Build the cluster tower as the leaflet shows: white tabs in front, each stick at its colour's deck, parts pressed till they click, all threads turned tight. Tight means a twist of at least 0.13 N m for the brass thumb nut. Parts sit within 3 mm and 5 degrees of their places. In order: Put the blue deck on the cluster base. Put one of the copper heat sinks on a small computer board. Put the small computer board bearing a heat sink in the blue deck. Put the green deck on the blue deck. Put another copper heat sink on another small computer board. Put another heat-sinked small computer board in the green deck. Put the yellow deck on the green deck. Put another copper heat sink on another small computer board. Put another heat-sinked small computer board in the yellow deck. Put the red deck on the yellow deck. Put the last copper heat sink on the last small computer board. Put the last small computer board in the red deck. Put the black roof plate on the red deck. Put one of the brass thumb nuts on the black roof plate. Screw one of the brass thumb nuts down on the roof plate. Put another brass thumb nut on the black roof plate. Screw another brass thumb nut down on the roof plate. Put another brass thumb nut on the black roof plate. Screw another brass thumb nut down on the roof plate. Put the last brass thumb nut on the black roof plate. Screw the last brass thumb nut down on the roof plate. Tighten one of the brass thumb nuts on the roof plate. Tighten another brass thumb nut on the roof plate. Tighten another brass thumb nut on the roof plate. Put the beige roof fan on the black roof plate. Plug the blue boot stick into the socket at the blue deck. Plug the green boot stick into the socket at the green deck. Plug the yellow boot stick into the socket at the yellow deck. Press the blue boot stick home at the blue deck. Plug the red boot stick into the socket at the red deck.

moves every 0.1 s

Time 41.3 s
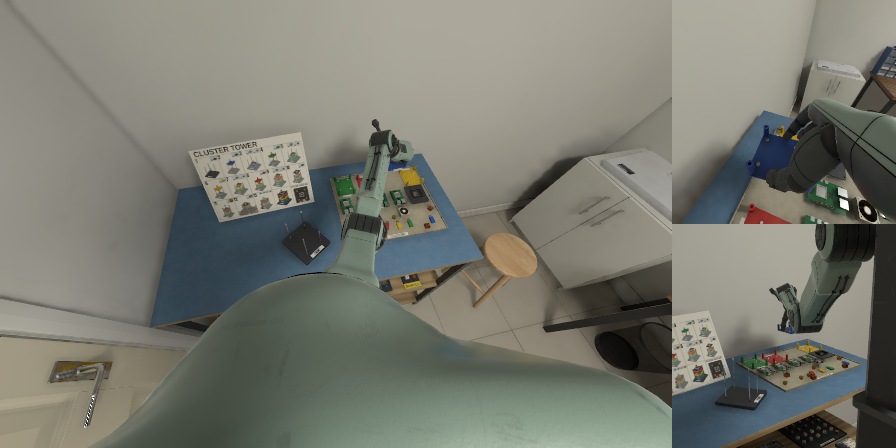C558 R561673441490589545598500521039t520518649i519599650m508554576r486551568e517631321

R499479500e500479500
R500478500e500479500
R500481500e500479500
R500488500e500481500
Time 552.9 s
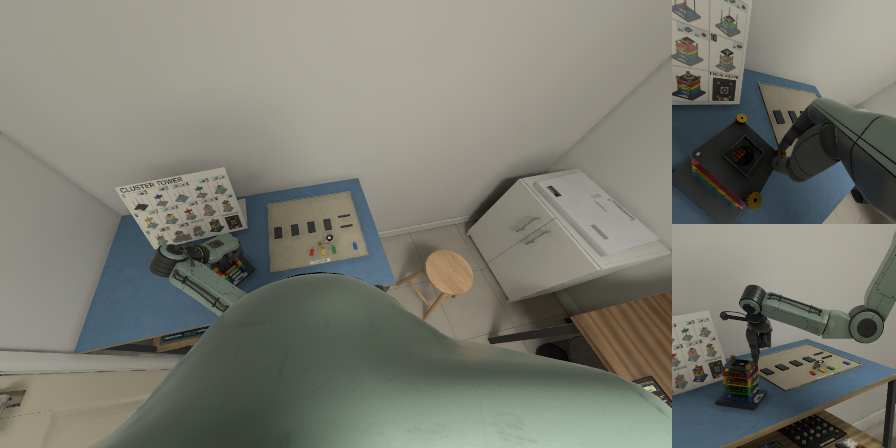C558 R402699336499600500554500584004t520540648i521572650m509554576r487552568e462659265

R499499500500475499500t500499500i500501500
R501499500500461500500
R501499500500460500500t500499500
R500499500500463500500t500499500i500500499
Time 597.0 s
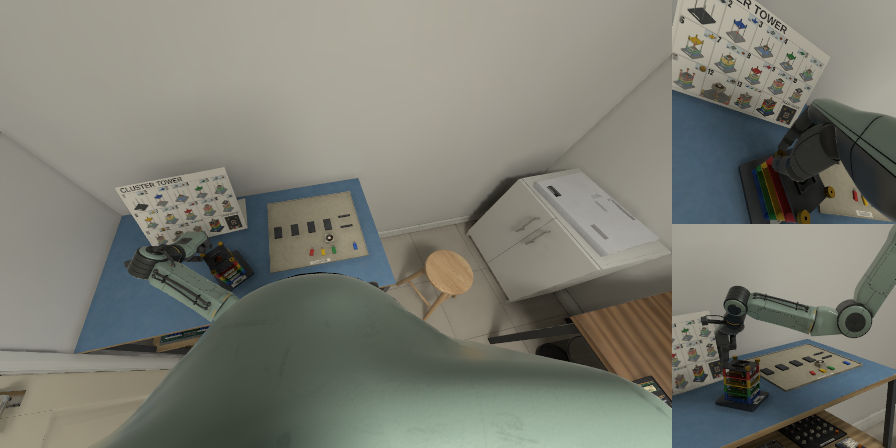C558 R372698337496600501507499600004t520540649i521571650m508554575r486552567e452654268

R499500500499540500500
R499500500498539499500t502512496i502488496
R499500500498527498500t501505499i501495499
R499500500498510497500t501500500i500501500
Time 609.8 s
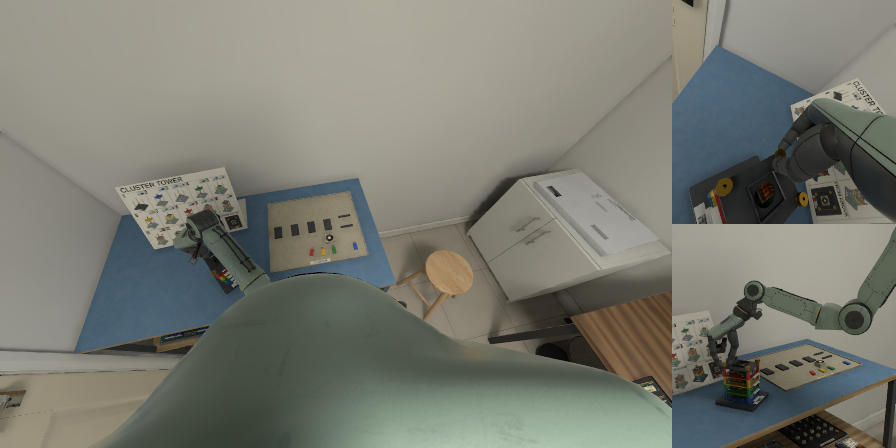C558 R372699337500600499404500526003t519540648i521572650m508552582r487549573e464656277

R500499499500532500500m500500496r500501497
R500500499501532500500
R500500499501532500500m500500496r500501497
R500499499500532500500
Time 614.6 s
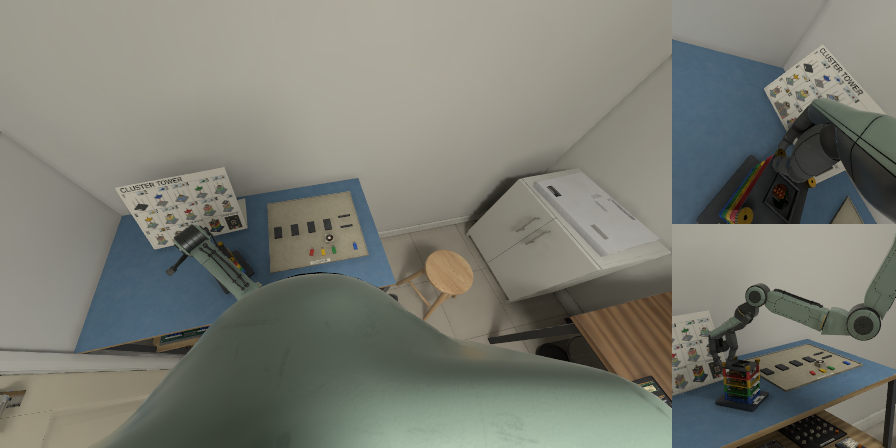C558 R372699337500600499425500566003t519541648i522572650m509553577r486550570e465659270

R499500500500532500500
R499499500500532500500t503513496m500501499r500501498
R499499500501532500500
R499499500501533499500
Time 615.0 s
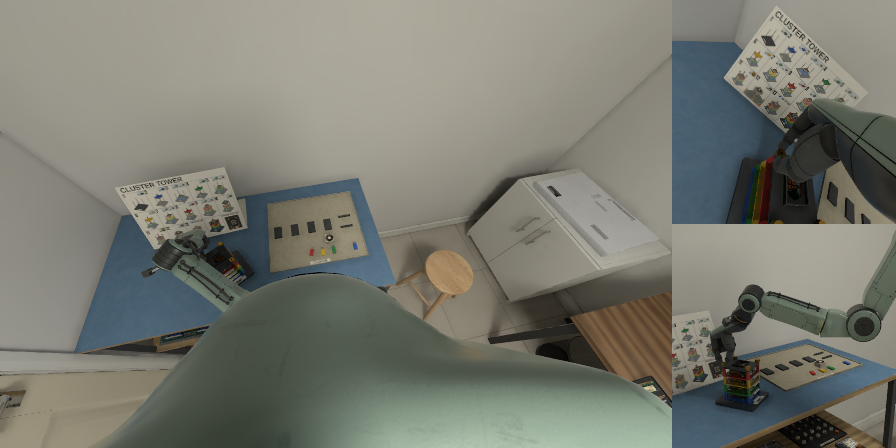C558 R373699337499600500458500591003t519541648i522572650m509554576r486551567e462659267

R499499500500534499500
R499500500500536499500
R499499500500537499500
R499499500500538499500
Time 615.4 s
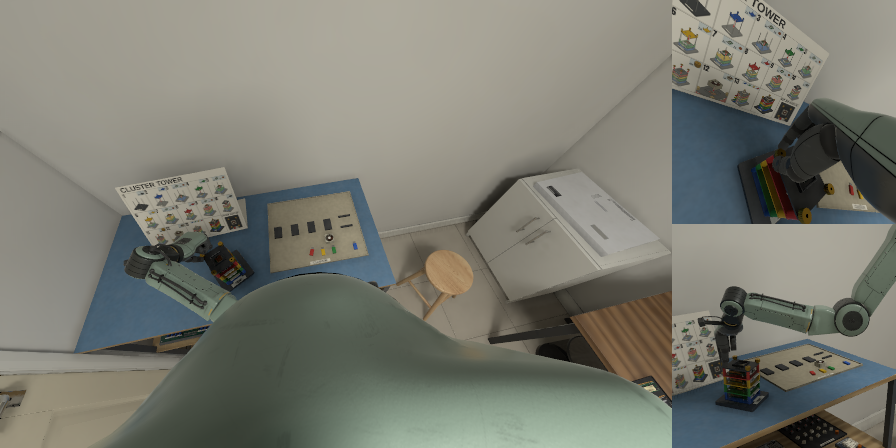C558 R373699337499600500518500598003t519541648i522572650m509554576r486551567e450653268

R499499500500539499500
R499499500500535499500t502511497i501490497r500501500
R499499501500509499500t501504499i500496499r500501500
R499499501499479499500t500499500i500501500r500499500
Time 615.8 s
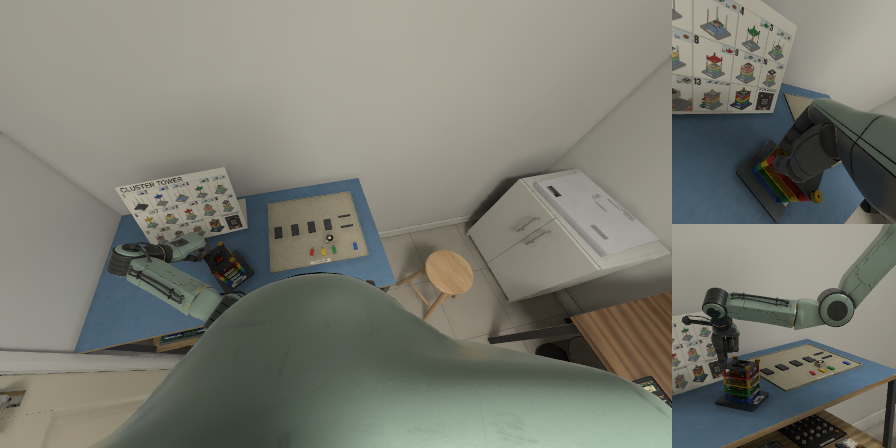C558 R373699337500600500548500587004t519541648i521572650m509554576r486552567e440645271

R501499500499464500500r500499500
R501499500500461500500t500499500
R501500500501462500500t500499500i500501500
R500500500501463501500t500498500i500502500
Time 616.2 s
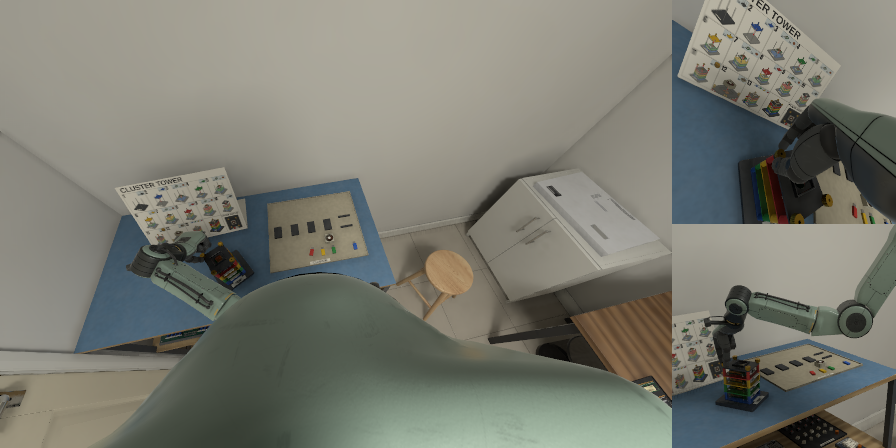C558 R372699337500600500488500599007t519538648i521574650m509554576r486551567e453655268

R500501500500465501500t500497500i500503500
R500500500500466501500i500501500m500500501r500500501
R500500500500467501500i499501500m500501504r500498506
R501500500500468501500t500499500m500498509r500499507
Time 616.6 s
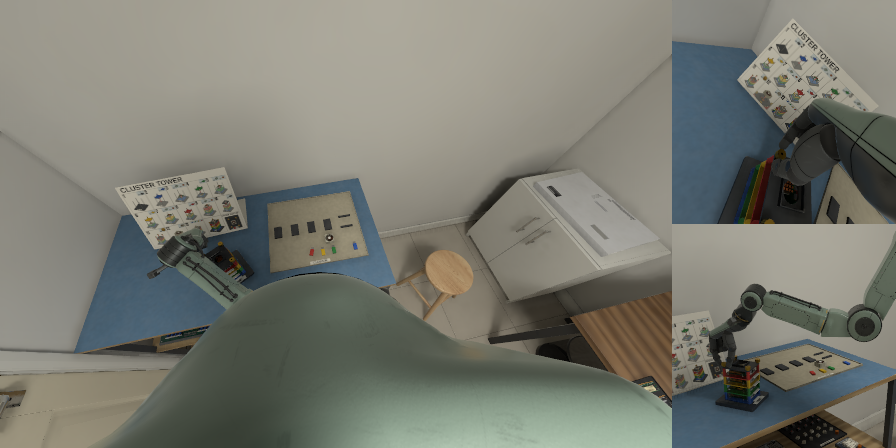C558 R372699337500600500441500581011t519536648i521577650m509555579r487549571e463659268

R500500501500468501500m500499505r500499507
R500500501500470500500i500501500m499499507r500499506
R500500501499480500500m499498505r500499505
R500500500499492501500m500499505
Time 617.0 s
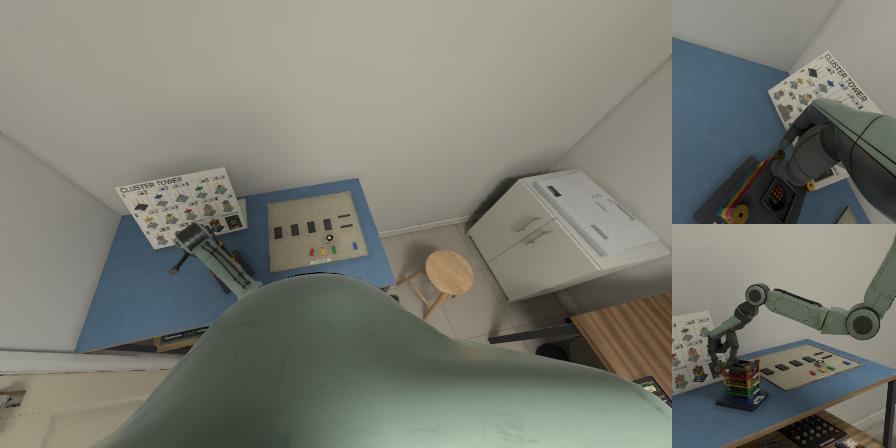C558 R372699337500600500416500554010t519535648i521578650m508552587r487548579e465659271

Rm500500503
hold
hold
hold
R501501501
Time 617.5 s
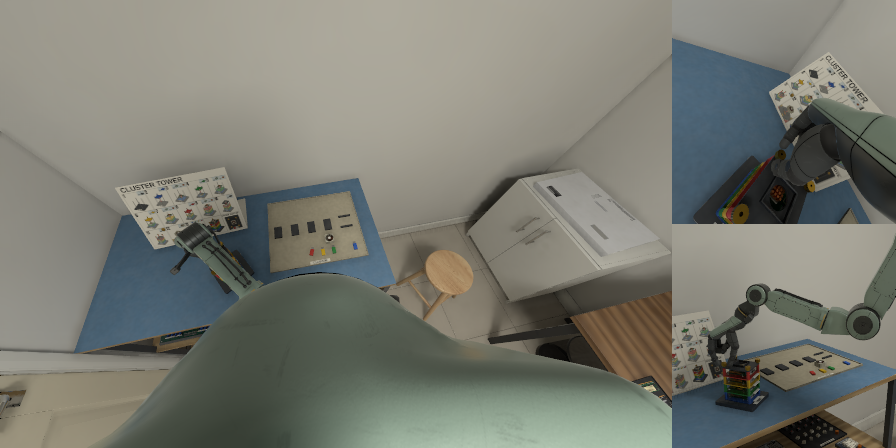C558 R372699337499600500416499554011t519535648i521578650m508552589r487548579e466659271

hold
hold
R501500500500486499500t500499500
R501500500500473499500
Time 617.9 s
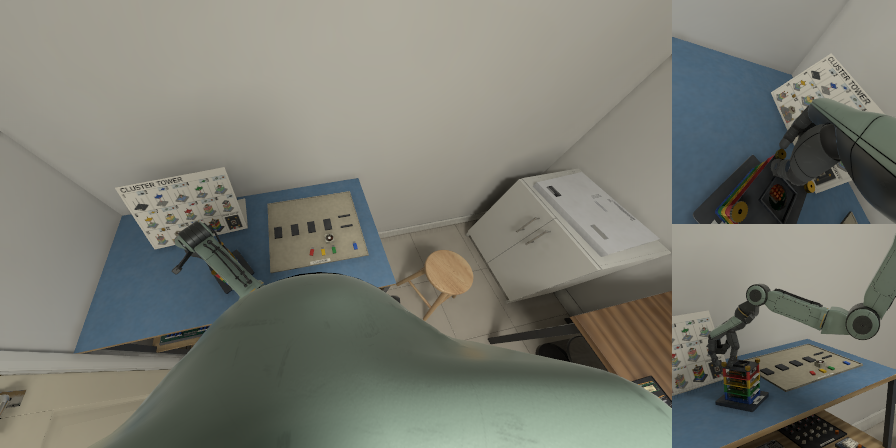C558 R372699337500600500412500547010t521536648i521578650m508552589r487548579e466659273

R500500502500468500500
R501501503500467501500t496498500
R501501502500465500500t496497501
R502501501499464500500i500499500
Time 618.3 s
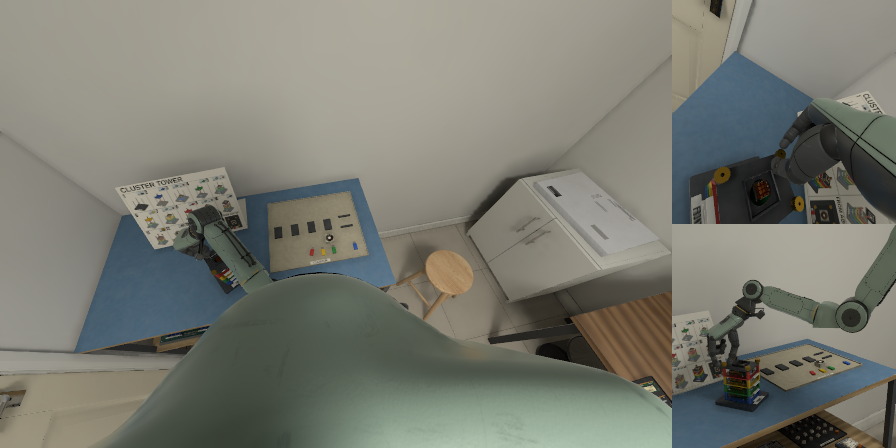C558 R372699337500600501400500499009t520537648i521578650m508552589r487548579e462654281

R501500501499463500500t499497501i500496500
R500500500500463500500t500499500i500495500
R499500499500464500500i500495500
R499500499499478500500t500505499i500497499
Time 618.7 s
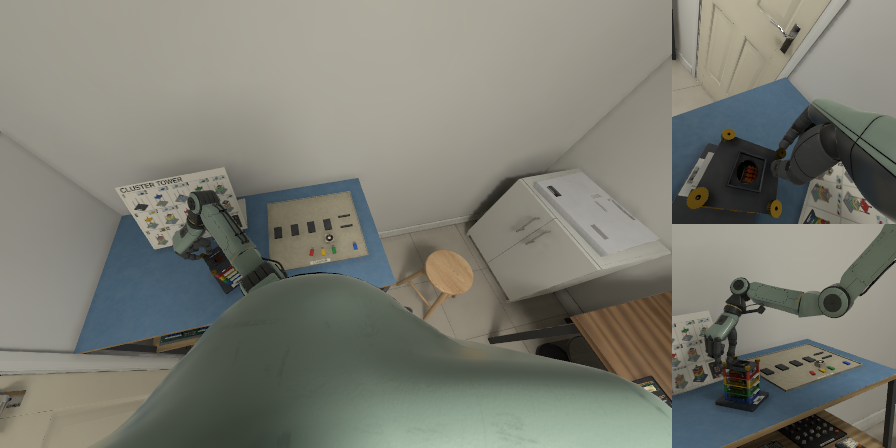C558 R373699337500600501415500447010t520534649i521575651m508552589r487548579e453644294

R500500500499496500500t500509498i501493497m500500497r500500498
R501500500499515500500t501514497i502489496m500500496r500500496
R502499499499530500500t501512497i502489496
R502499499500536500500t502510497i502489496m500500496r500500496
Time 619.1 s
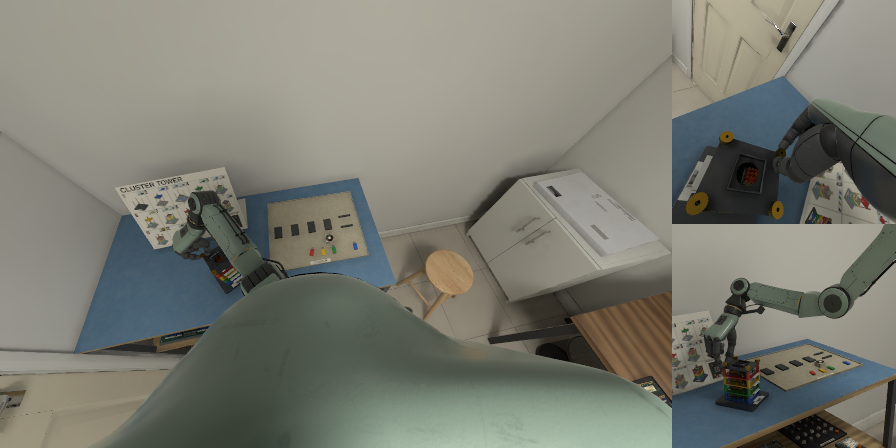C558 R373699337500600499407500462003t519541648i521573649m508552586r487548576e457647290

R501499500500537500500i502488496m500500496r500500497
R500499500500536500500m500500496r500500497
R500499499501535501500m500500496r500501497
R500499499501533501500m500500496r500501497
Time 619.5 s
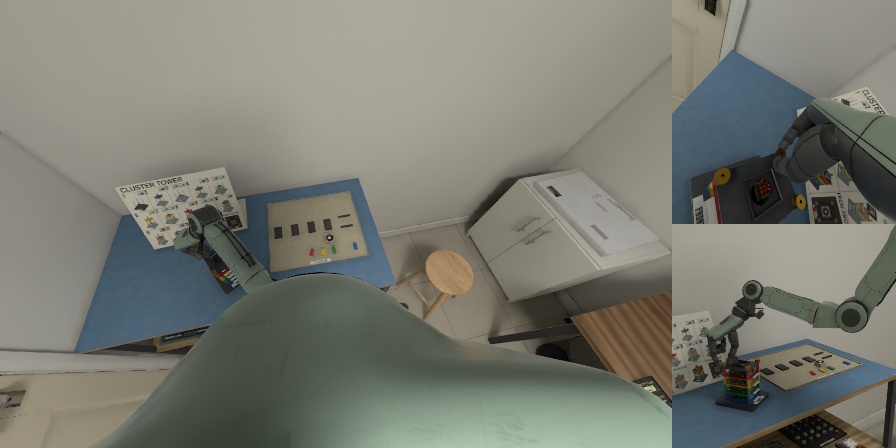C558 R373699337500600499401500515003t519541647i522572649m508553581r487549572e464656278

R500499499500533500500
R500499499500532500500m500500497r500501497
R500499499501532500500
R500499499501532500500m500501498r500501498
